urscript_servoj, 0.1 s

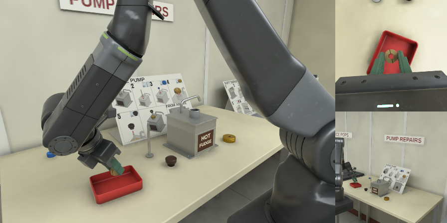R joints -54 49 92 -31 61 -37, 448 265 63, 20 -49 -85, -93 -37 0, 29. Torso joints 501. Base. Camera -54 421 373, 80 -54 -28, -56 -83 -1
servoj([-0.9380, 0.8492, 1.6098, -0.5402, 1.0682, -0.6536])
rq_move(189)
set_torso([0.501])
set_base([0.000, 0.000, 0.0000])

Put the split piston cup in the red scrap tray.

servoj([-0.9389, 0.8566, 1.6095, -0.5416, 1.0627, -0.6496])
rq_move(255)
set_base([0.000, 0.000, 0.0001])
